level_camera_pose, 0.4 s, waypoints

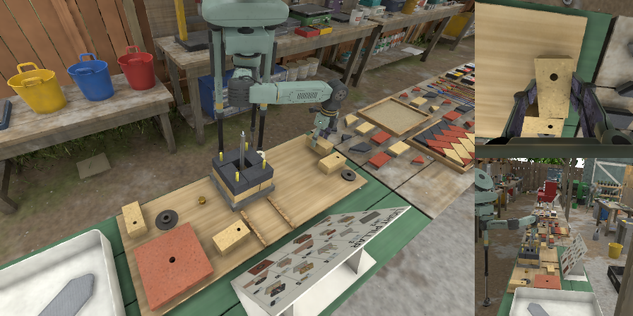R 377 644 769, 0 100 0, 79 0 61, 54. Base. Camera 715, 1 70 71, 100 -1 0
R594661442500600500579500561054 B500500500

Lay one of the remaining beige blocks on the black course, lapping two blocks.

R581644437500600499592500539044
